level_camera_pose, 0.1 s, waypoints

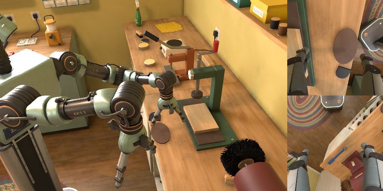R -61 612 499, -1 100 1, 59 0 81, 126, tips 0 -75 146, 12 74 147, -12 74 147. L 63 878 972, 3 100 1, -99 3 -16, 126, tips 0 75 146, 12 -74 147, -12 -73 147. Camera 957, -4 59 80, 100 6 0
R485653375499600501559500581126t500500500i500500500m500500500 L516719493503600501401503484126t500500500i500500500m500500500

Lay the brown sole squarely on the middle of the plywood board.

R485653375500600500559500581126 L509720491503600500401502483126i500501500
